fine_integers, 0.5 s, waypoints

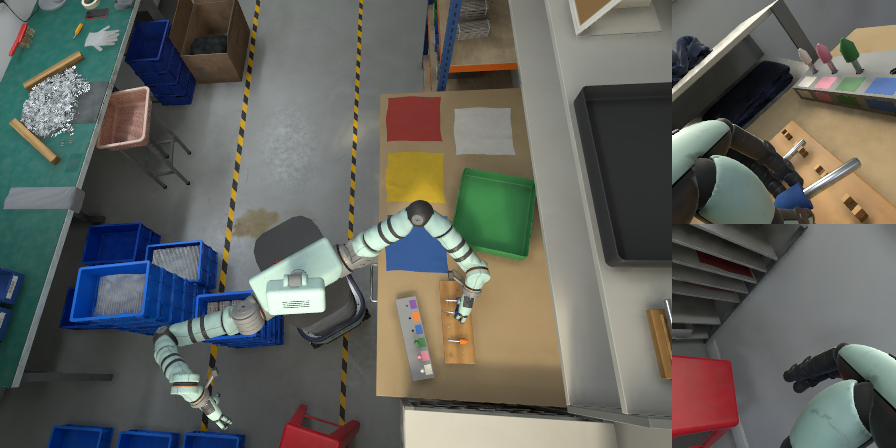R 378 -423 197, 0 0 -100, 100 0 0, 81, tips 13 -10 103, 18 89 104, 3 90 105. L 487 447 65, 2 -20 -98, -80 59 -14, 15, tips 12 -25 104, 19 -51 106, 3 -52 105. Base. Camera 565 115 1592, -38 7 -92, 47 87 -13
37834,-42346,19699,-22206,-22190,12,8060,1259,-1033,10330,1784,8897,10428,338,8961,10529,48690,44650,6450,13647,-27334,2961,1479,1215,-2457,10429,1862,-5145,10557,302,-5247,10488,0,0,0

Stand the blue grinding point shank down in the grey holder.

37834,-42326,19712,-22199,-22182,-3,8060,1258,-1031,10331,1784,8896,10429,337,8960,10529,47693,39507,9293,8658,-33271,4847,21,1515,-3856,10029,1760,-4082,10195,319,-4863,10342,-2,1,0
